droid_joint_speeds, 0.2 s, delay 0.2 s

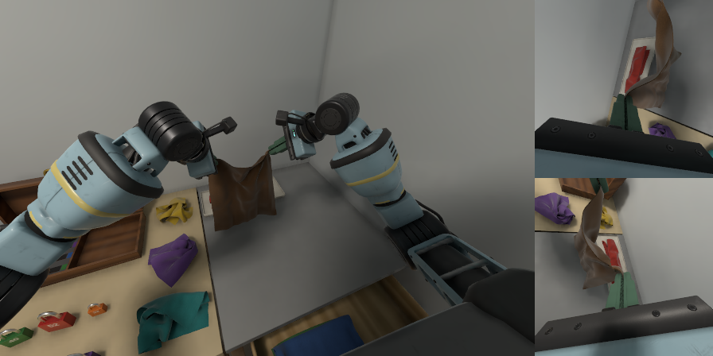R joints 69 28 -23 101 53 -87 -63, 611 -191 1142, 62 43 -66, 73 -1 68, 2. L joints 91 11 -60 91 40 -86 -26, 607 -20 1139, 66 -25 -71, -74 -8 -67, 2. Torso joints 483. Base. Head -17 37. Camera 140 -26 1420, 76 -24 -60, -30 -96 0

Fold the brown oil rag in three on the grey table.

[0.00, 0.01, -0.01, -0.01, -0.01, 0.02, -0.04, 0.97, 0.02, -0.01, -0.01, -0.02, 0.00, -0.02, -0.02, 0.97, 0.000, 0.000, 0.000, 0.00, 0.00, 0.00]
